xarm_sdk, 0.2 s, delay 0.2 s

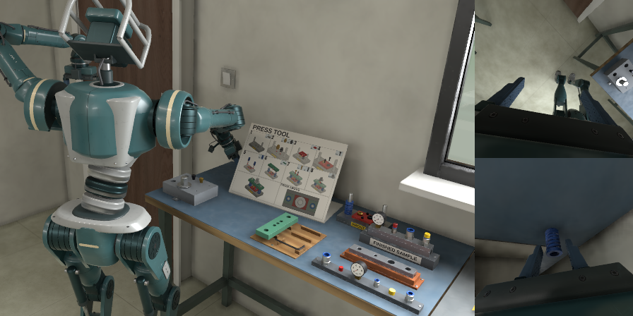R 610 -335 843, 9 -51 -86, 98 18 -1, 45. L 365 268 1161, 0 0 -100, 0 -100 0, 110. Base. Camera -1245 -625 1597, 92 16 -36, 18 -98 5
right.set_servo_cartesian([609.8, -334.6, 842.7, -179.4, 31.0, 100.7])
right.set_gripper_position(348)
left.set_servo_cartesian([364.9, 268.5, 1160.5, 180.0, 0.0, 0.0])
left.set_gripper_position(850)
base.move(0.0, 0.0, 0.0)

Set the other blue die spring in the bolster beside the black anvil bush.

right.set_servo_cartesian([609.3, -334.0, 842.8, -179.4, 31.0, 100.5])
right.set_gripper_position(0)
